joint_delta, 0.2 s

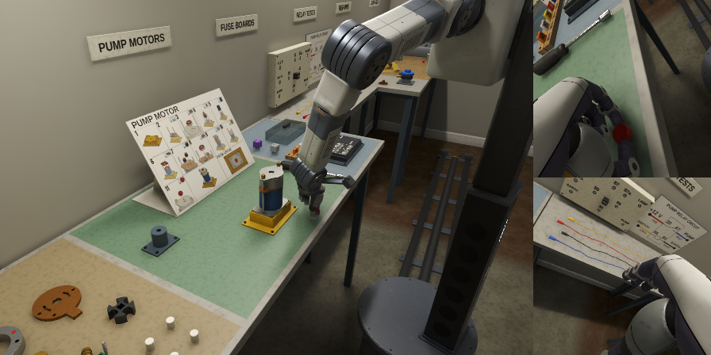R joints -46 65 92 129 93 -99 14, 305 -469 496, 0 0 -100, 100 0 0, 96, tips 15 -12 123, 21 106 124, 4 106 125, -13 107 122, -28 104 102. L joints 13 83 -81 94 -6 21 40, 244 418 0, 0 0 -100, -48 88 0, 8, tips 18 -30 106, 19 -62 108, 6 -43 71, -10 -40 62, -21 -39 57. Torso joints 899. Camera -264 1165 608, 60 -64 -48, -73 -69 0

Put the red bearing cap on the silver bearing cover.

L504514499516495498509492t500491497i502510496m500500498r500500498l500499499
